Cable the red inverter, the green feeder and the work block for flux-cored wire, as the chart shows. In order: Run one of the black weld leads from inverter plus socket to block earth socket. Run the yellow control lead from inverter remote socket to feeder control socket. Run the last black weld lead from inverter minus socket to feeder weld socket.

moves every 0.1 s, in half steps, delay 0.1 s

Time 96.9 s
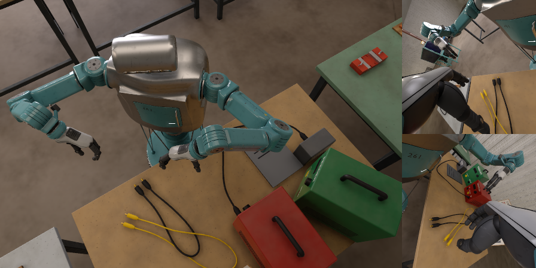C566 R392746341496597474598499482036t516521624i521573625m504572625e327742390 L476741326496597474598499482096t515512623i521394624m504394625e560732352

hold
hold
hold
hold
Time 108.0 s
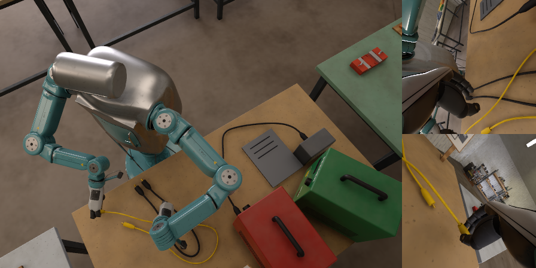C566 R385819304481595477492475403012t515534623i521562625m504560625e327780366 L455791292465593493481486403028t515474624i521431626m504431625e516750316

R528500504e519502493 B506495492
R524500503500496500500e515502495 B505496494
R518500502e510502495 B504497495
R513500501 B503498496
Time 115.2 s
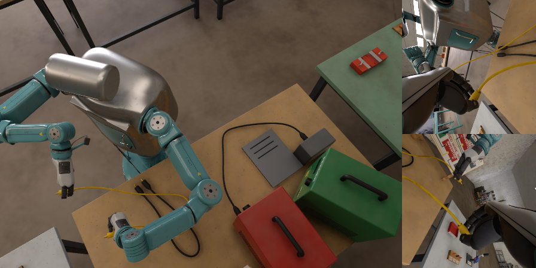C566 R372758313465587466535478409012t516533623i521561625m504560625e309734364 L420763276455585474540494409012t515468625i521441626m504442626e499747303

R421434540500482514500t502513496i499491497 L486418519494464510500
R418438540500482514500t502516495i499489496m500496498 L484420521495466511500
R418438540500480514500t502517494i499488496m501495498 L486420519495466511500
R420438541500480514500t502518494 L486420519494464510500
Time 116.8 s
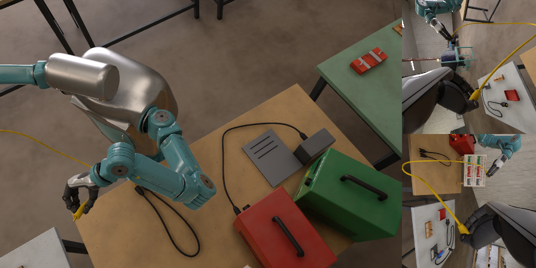C566 R310709342458572445580501439011t516534624i521561625m504559625e280727415 L411709287477570433595500468012t515468625i521441626m504442626e492725302

hold
hold
hold
hold
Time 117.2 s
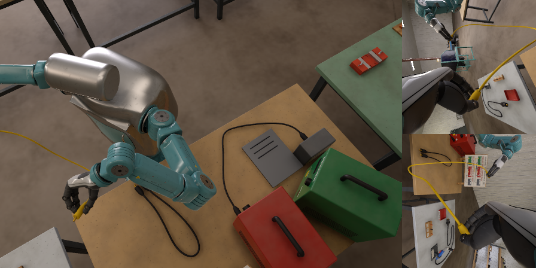C566 R310709343457572445580501440012t515533624i520561625m504560625e280726415 L411709287477570432595501468012t515468625i521441626m504442626e492725302

hold
hold
hold
hold
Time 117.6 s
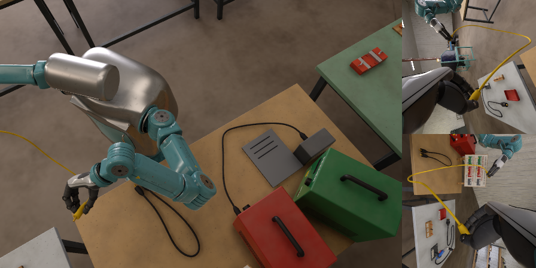C566 R310709343457572445580501440012t515533624i520561625m504560625e280726415 L411709287477570432595500468012t515468625i521441626m504442626e492725302

hold
hold
hold
hold
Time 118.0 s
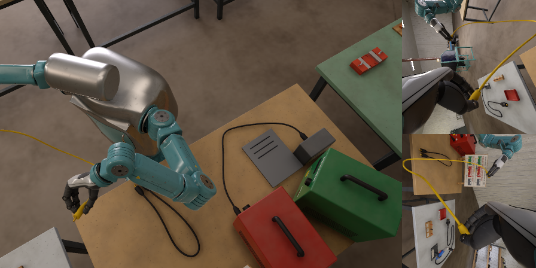C566 R310709343457572445580501440012t515533624i520561625m504560625e280726415 L411709287477570432595500468012t515468625i521441626m504442626e492725302

hold
hold
hold
hold
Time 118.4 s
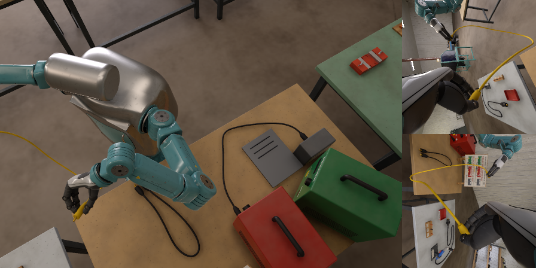C566 R310709343457572445580501440012t515533624i520561625m504560625e280726415 L411709287477570432595500468012t515468625i521441626m504442626e492725302

hold
hold
hold
hold
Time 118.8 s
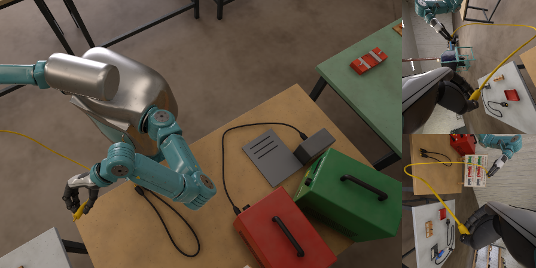C566 R310709343457572445580501440012t515533624i520561625m504560625e280726415 L411709287477570432595500468012t515468625i521441626m504442626e492725302

hold
hold
hold
hold
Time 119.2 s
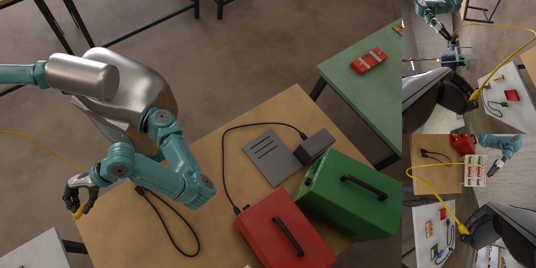C566 R310709343457572445580501440012t515533624i520561625m504560625e280726415 L411709287477570432595500468012t515468625i521441626m504442626e492725302

hold
hold
hold
hold
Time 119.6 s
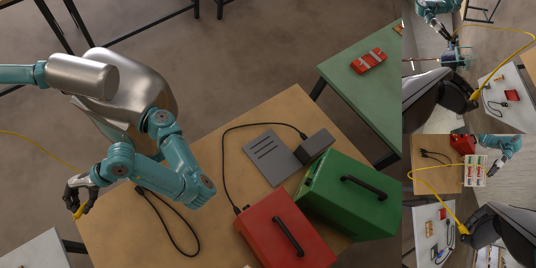C566 R310709343457572445580501440012t515533624i520561625m504560625e280726415 L411709287477570432595500468012t515468625i521441626m504442626e492725302

hold
hold
hold
hold
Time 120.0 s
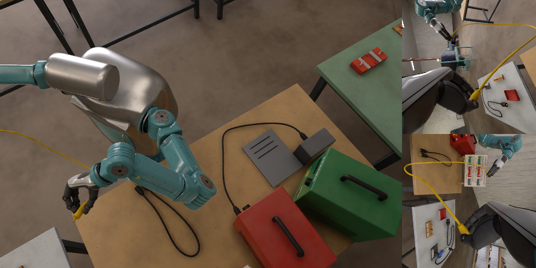C566 R310709343457572445580501440012t515533624i520561625m504560625e280726415 L411709287477570432595500468012t515468625i521441626m504442626e492725302

hold
hold
hold
hold
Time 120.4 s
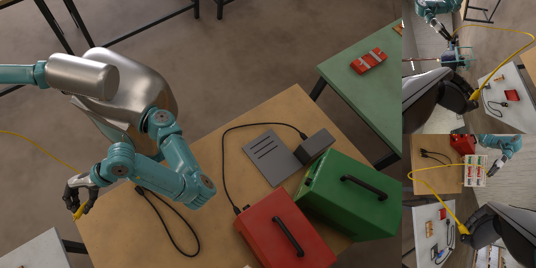C566 R310709343457572445580501440012t515533624i520561625m504560625e280726415 L411709287477570432595500468012t515468625i521441626m504442626e492725302

B499501502
B497505509
B495509518
Rt500512497i500491497 B492513527
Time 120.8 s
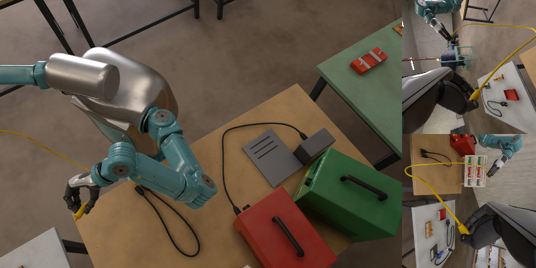C566 R311709342458572445580501441012t515533624i520561625m504560625e281726413 L412709287478570432595500469012t515468625i521441626m504442626e494725303

B490518536
B487522544
B485525551
B482528557
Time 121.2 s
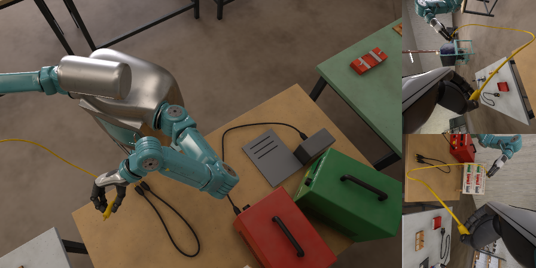C566 R328709331464572441586501449012t515533624i521561625m504560625e290726399 L434709288485570430598500479012t515468625i521441626m504442626e514725312

B480531563
B479534569
B478536573
L502500501 B476537577
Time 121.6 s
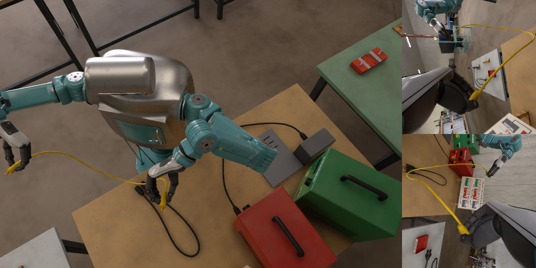C566 R361709318476572435594501467012t515533624i521561625m504560625e311726378 L474709295498570429600500498012t515468625i521441626m504442626e547725334

B475538579
B474539581
B474539581
B475539581
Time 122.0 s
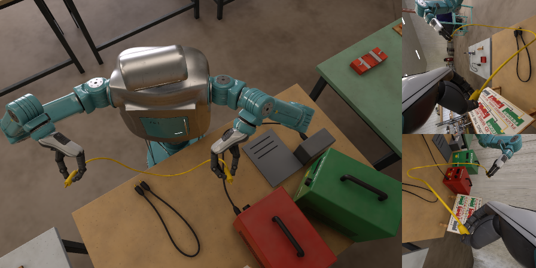C566 R405709310492572431599501490012t515533624i521561625m504560625e342726356 L520709315515570430598501522012t515468625i521441626m504442626e582725370

B475538579
B476537577
B477535573
B479533569
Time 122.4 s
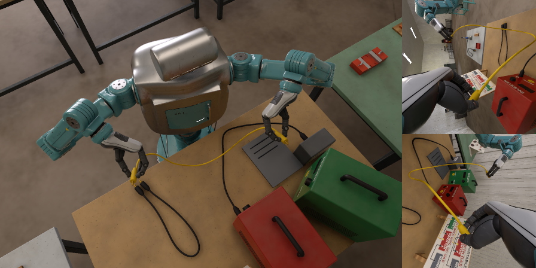C566 R451709313509572431599502514012t515533624i521561625m504560625e378726343 L561709346532570436589501545012t515468625i521441626m504442626e607725414

B481531563
B483528557
B485525551
B487521543
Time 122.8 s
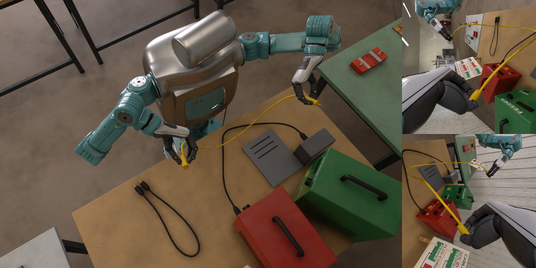C566 R486709324522572434594502533012t515533624i521561625m504560625e409726338 L588709377543570443579501561012t515468625i521441626m504442626e619725453

B489517535
B492513527
B495509518
B498505509
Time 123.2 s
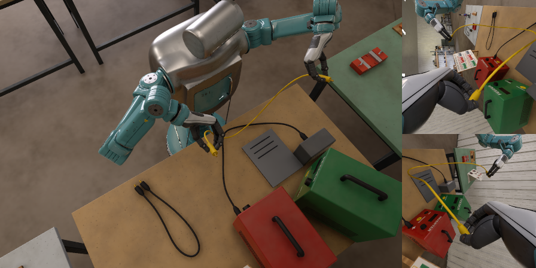C566 R504709333529572437590502544012t515533624i521561625m504560625e426726339 L599709398550570448572501570012t515468625i521441626m504442626e623725477

hold
hold
hold
hold
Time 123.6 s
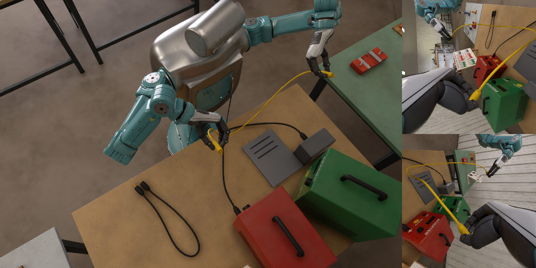C566 R507709334530572438589501545012t515533624i521561625m504560625e429726339 L601709400550570449570500571012t515468625i521441626m504442626e623725480

hold
hold
hold
hold
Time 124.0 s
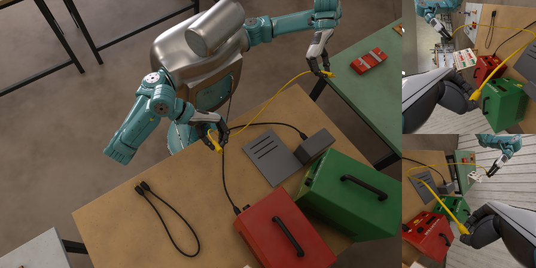C566 R507709334530572438589501545012t515533624i521561625m504560625e429726339 L601709400550570449570500571012t515468625i521441626m504442626e623725480

R502504501 L500504500
R507520500502500501500 L498520492502498501500
R514542497504498505500 L496542481505498503500
R520564494506498506500 L494566468507496504500
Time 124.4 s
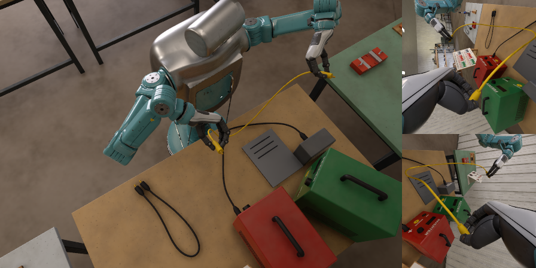C566 R508711334530572438589502545012t515533624i521561625m504560625e429727339 L601711400551570450570500571012t515468625i521441626m504442626e623725480

R526580493506498509500 L492582460508494505500
R530590493508498510500 L491590459510494506500
R532592494509498508500t501513496i500492497 L489592458510496506500t500480494
R530592493507498507500 L489592458510496506500t500481494m500506498
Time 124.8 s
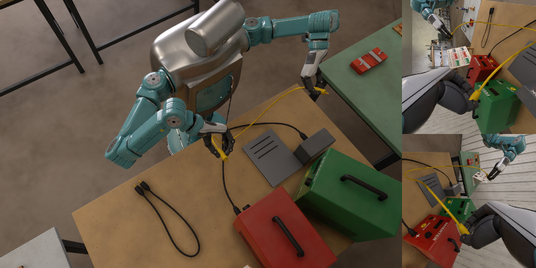C566 R513727333527577442588505547012t515533624i521561625m504560625e429734337 L599727392550575456567498574012t515468625i521441626m504442626e624731477

R530592493508498510500 L491592459508494505500e503530481
R530592493508498510500 L491590459508494505500t501479492i499513495m501507497e501526477
R532592494508498510500 L491590459510496506500t501477491i499514494m501508496e499528471
R530592493507498507500 L492592457509496508500t502476491i499515494m501509496
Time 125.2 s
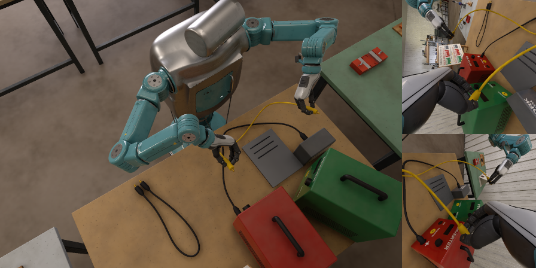C566 R519746332522582446587508548012t515533624i521561625m504560625e430742336 L597746384548580464564496576012t514467625i521441626m504441626e625737472

R530592493507498507500 L492592457507494507500
R529592495506496509500t502515495i499491497e515530498 L491592459508494505500t502478492i500513495m500508497
R529592495508496510500t502517494i499490496m500495498 L489590458510494506500t502476491i499515494m500509496
R530592493509498508500t502515495i499491497 L491590459510494506500i499515495
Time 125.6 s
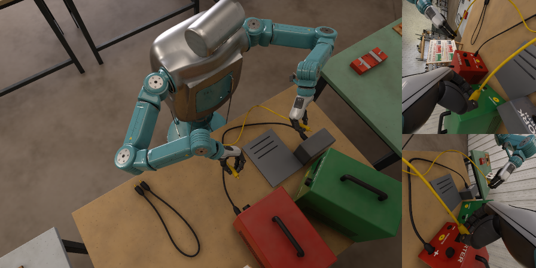C566 R525766331518586451586511550012t515533624i521561625m504560625e433750336 L595766375545584471562494578011t514467625i521441626m504441626e624745465

R530592493507498507500t502512496i500492498m500496499 L491590459508496505500
R530592493506498509500t502514495i500491497m500496498 L491592459508496505500
R530592493506498509500t502516494i499489496m500495498 L491592459508494505500
R532592494508498510500t502518493i499488495m500494497 L492592457508494505500e480534461
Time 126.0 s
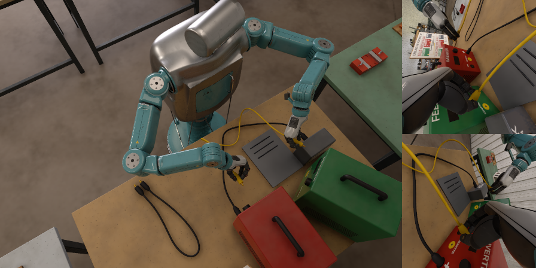C566 R531786330513589457584513552012t515534624i522561625m504560626e438758336 L594785366542588479559491580011t514467625i521441626m504441626e622753456

R530592493508498510500 L489590458508496505500e478532460
R530590493507498507500 L491590459508494505500
R528586494507498507500i499488496 L491590459508494505500
R524572496506498506500 L492574464506496506500
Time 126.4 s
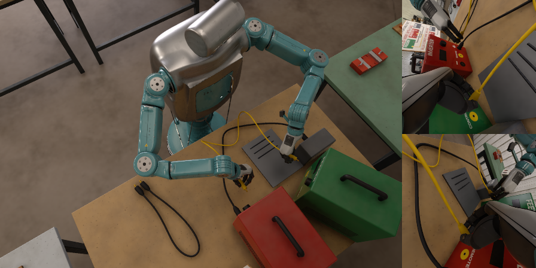C566 R538805329507592462582516554011t515534624i521561625m504560625e446765337 L592805358539591487556488582011t514467625i521441626m504441626e617761448

R518556497504498505500 L494556475504498505500
R511528497 L499528487503498502500
R503510499t502512496i500492497m501496499 L498510496t503479493i499513495m501508497
Lt502482494i499511496m501507497
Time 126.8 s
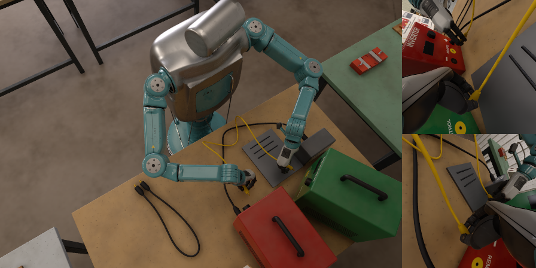C566 R542817328504594465581517556011t515534623i521561625m504560625e452770338 L591817352536593492554486583011t514467625i521441626m504441626e612766442

hold
Lt502482494m500507497
Li500511496
hold
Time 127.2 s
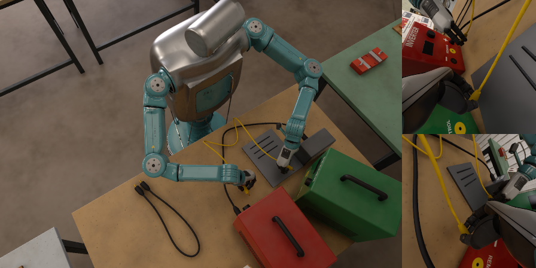C566 R542818328504594465581517556012t515534624i521561625m504560626e452770338 L590817352536593492554486583012t514467625i521440626m504441626e612766442

R499498497 L499498497
hold
hold
hold
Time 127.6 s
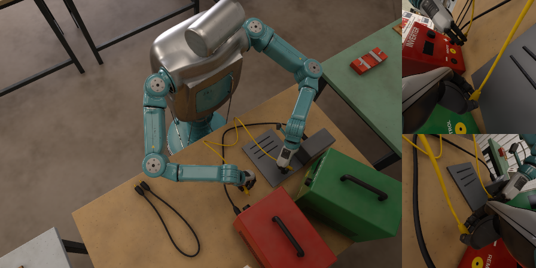C566 R542817328504594465581517556012t515534624i521561625m504560626e452770338 L590817352536593492554486583012t514467625i522441626m504441626e612766441

L511500497498498499500
L524502496498496496500
L538504493496496495500
L543504492496494495500
L541502491498494496500t503482494
